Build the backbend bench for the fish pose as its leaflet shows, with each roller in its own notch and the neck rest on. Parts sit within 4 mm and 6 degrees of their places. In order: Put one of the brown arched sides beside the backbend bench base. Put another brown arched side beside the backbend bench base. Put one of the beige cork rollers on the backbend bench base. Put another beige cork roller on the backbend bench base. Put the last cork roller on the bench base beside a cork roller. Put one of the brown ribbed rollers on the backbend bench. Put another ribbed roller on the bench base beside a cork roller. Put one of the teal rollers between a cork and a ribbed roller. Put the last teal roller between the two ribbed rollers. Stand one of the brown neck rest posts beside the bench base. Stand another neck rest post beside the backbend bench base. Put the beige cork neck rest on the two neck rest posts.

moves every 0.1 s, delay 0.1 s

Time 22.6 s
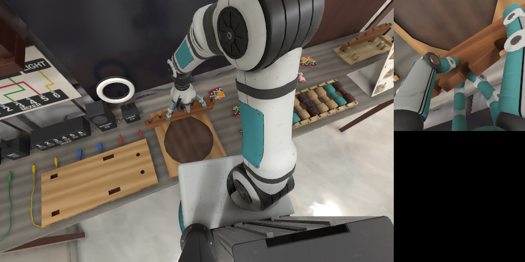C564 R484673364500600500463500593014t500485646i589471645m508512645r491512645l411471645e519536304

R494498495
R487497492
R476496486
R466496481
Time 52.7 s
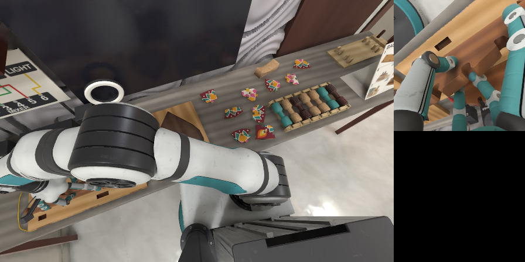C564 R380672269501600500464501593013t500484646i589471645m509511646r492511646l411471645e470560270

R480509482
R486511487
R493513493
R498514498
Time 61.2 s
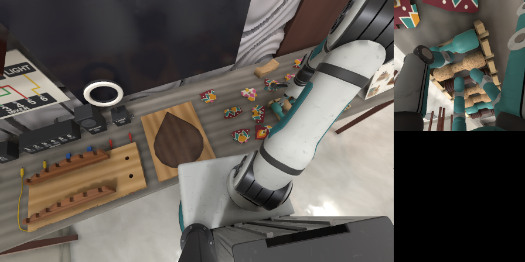C564 R614682379506600503586493550036t500474647i609465633m515521647r485521647l387463629e571548318

R530501507501505499500
hold
R499499499
hold
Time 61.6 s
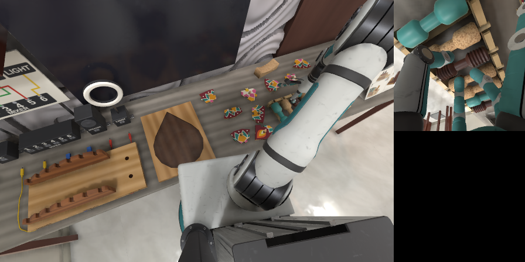C564 R624682381506600503589493545036t500474647i609465633m515521647r485521647l387463629e575551319

hold
hold
R499498499
R498498499
hold
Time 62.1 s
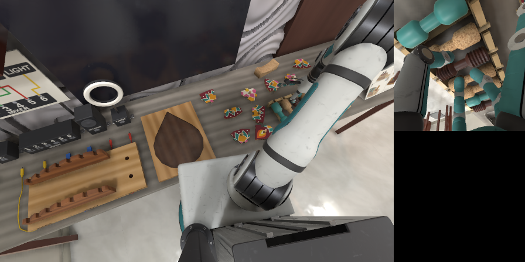C564 R624682382507600504589492545036t500474647i609465633m515521647r485521647l387463629e575551319

hold
hold
R522501505500503500500
R545502511500506500500
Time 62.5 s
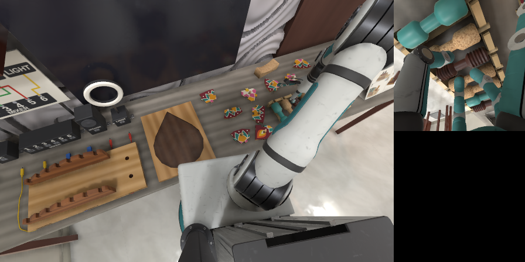C564 R625682382507600503589492544036t500474647i609465633m515521647r485521647l387463629e575551319

R554504513500506500500
R553504513500505499500
R550505512500504499500
R546507511501503499500
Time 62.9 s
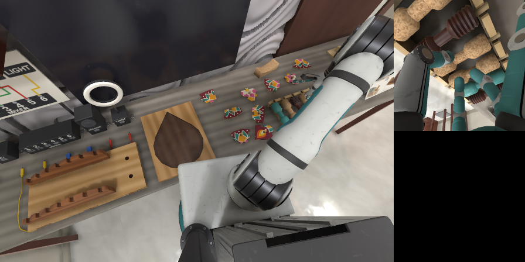C564 R651685389507600502593493536036t500474647i609465633m515521647r485521647l387463629e588566325

R539509509
R531510507
R521512504
R512513502
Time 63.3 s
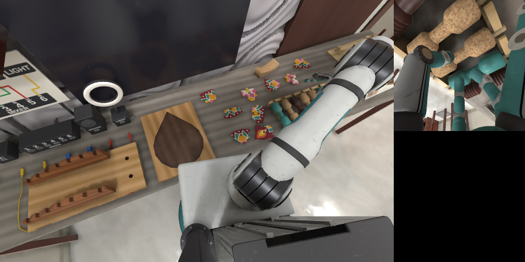C564 R664689392507600503593492535036t500474647i609465633m515521647r485521647l387463629e595577327

R505507501
R501501500
hold
hold
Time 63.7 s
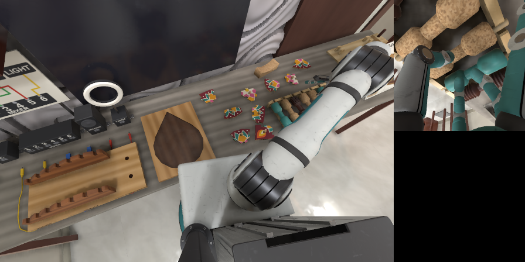C564 R667692393508600503593491535036t500474647i609465633m515521647r485521647l387463629e597582328

R498510499
R498521498
R498524498
R499519499
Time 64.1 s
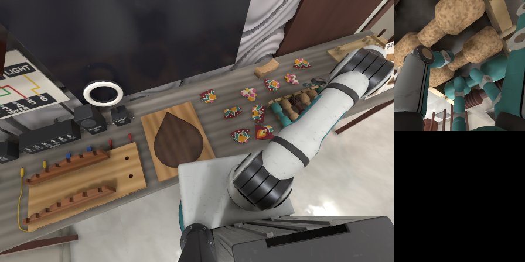C564 R666699392508600503593492535036t500474647i609465633m515521647r485521647l387463629e597585328

R499511499
hold
hold
hold
Rt500508500i506498494m496493501r505494501l500500499
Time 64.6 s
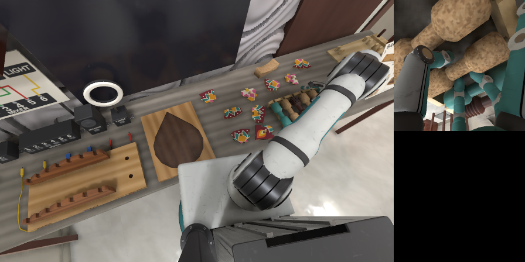C564 R666703392508600503593491535036t500474647i609465633m515521647r485521647l387463629e598588329

hold
Rm495493500r505493500l501500500
Rt500503499i506498494m495494500r505493500
Rt500505498i506498494m495493500r504493500
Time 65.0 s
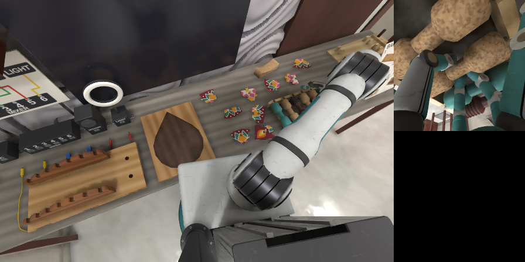C564 R666703392508600503593491535024t500480648i611464631m511516649r489516648l388464629e598588329

Rt500507497i506498494r504493499
Rt500509496m497492499r503492499
Rt500510495i501500498m496489497r503490498
Rt500511494
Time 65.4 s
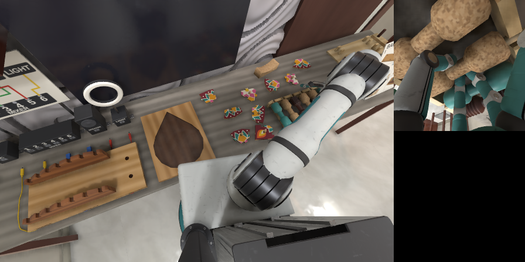C564 R666703392508600503593491535021t500481647i617462625m510515651r490515651l388464629e598588329

Rt500511494i498501502
hold
hold
R499486499
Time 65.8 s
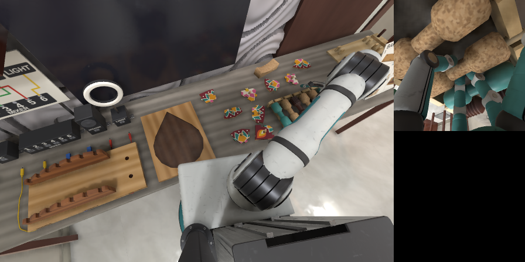C564 R666703392508600503593491535020t500482646i615463627m509515652r490515652l388464629e598588329

R498472499
R494464498
R486466495
R473471493
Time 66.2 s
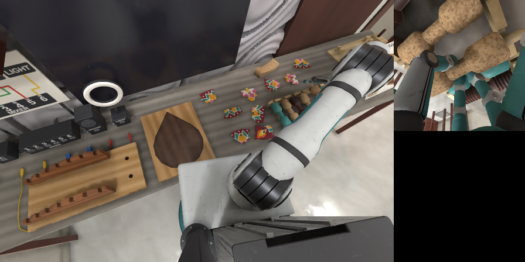C564 R664692392508600503593491535020t500482647i615463627m509515652r490515652l388464629e596581327

R461477490
R453484487
R448490485
R447495485
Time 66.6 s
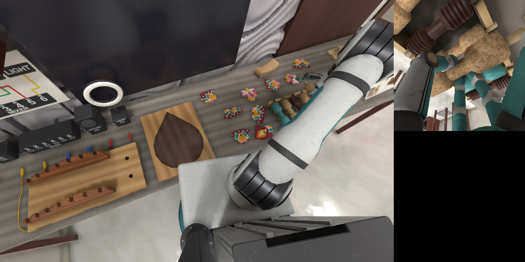C564 R647683388509600503593491535020t500482647i615463627m509515652r490515652l388464629e587564324

R446498485499500501500
R446500485
R446501485
R447501485500500501500
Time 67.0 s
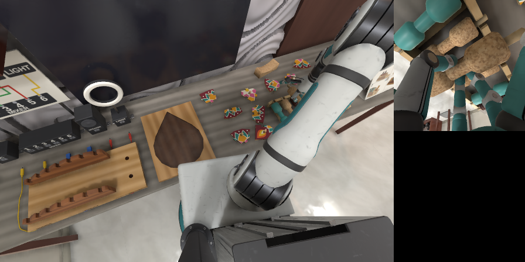C564 R620683381508600503593491535020t500482647i615463627m509515652r490515652l388464629e573550319

R447501485500500502500
R446501486
R446502485
R447502485
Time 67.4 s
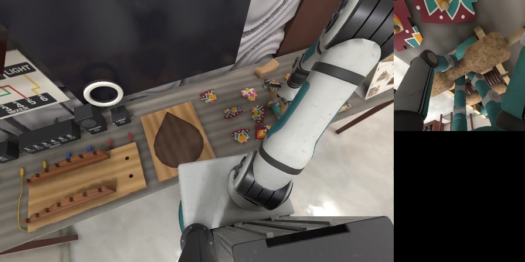C564 R600684375507600503593492535020t500482647i615463627m509515652r490515652l388464629e565544317

R447501485
R447501485499500501500
R447501485499500502500
R447501486
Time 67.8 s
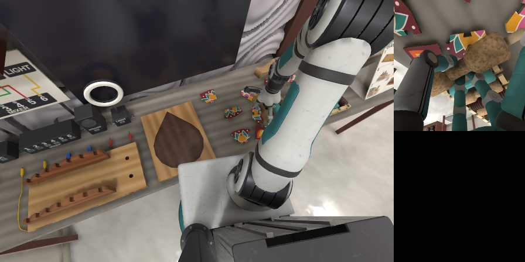C564 R573685369507600502593493535020t500482647i615463627m509515652r490515652l388464629e552538313

R447502485
R447502485
R447502485
R447501486500500502500
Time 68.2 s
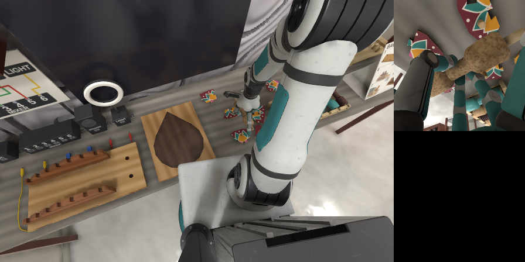C564 R550686362507600502593493535020t500482647i615463627m509515652r490515652l388464629e542536310

R447501486
R447502486
R448502486
R449501486
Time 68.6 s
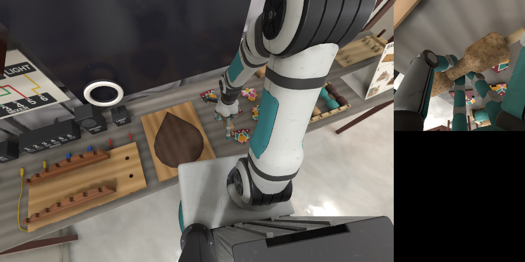C564 R529687357506600502594494535020t500482647i615463627m509515652r490515652l388464629e534535308

R450501487500500502500
R457501488
R465501491
R475500494
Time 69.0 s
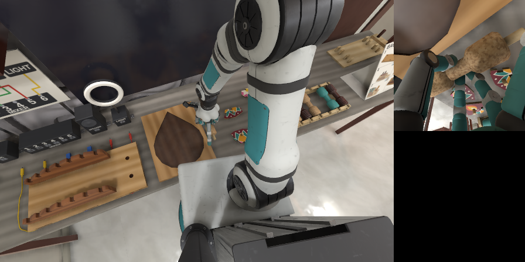C564 R509688352505600502594495535020t500482647i615463627m509515652r490515652l388464629e525535307

R483500496
R492500497
hold
hold
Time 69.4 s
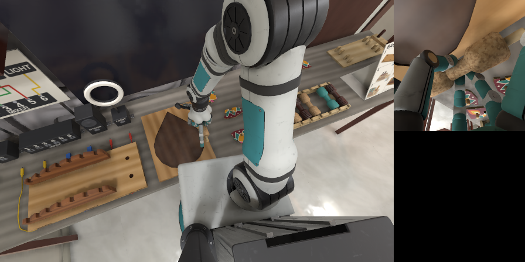C564 R502689350505600502594495535020t500482647i615463627m509515652r490515652l388464629e521536306

R501499500
hold
hold
R502499499
hold
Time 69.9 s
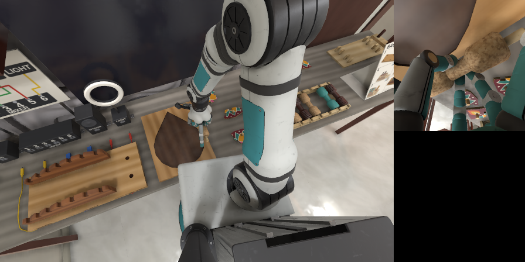C564 R502689350504600502594495535020t500482647i615463627m509515652r490515652l388464629e521536306

R502499500
hold
hold
hold
B499503500
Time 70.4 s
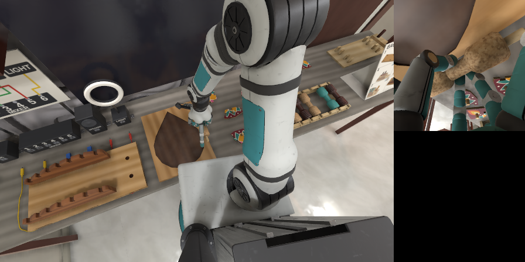C564 R503689351504600502594495535020t500482647i615463627m509515652r490515652l388464629e521536306

B498511500
B495523500
B493534500
B491542500
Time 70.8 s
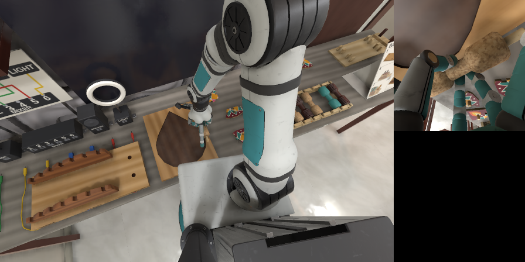C564 R502689350504600501594496535020t500482647i615463627m509515652r490515652l388464629e520536306

B490547501
R500499499 B490549501
B490548500
B491544500
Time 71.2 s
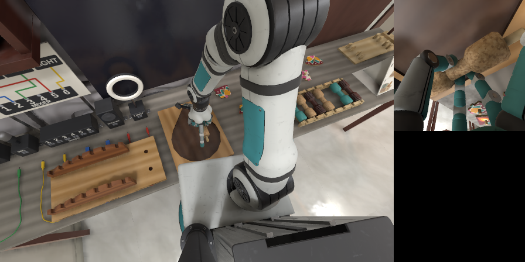C564 R502689350504600502594495535020t500482647i615463627m509515652r490515652l388464629e521536306

B492537500
B494528500
B496517500
hold
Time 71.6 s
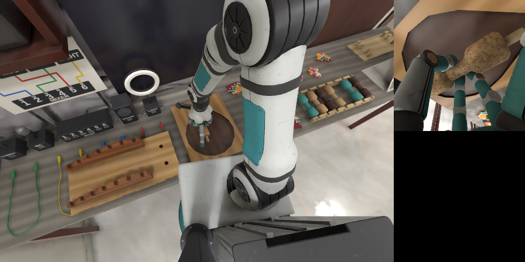C564 R503689351504600502594495535020t500482647i615463627m509515652r490515652l388464629e522536307

hold
hold
hold
hold
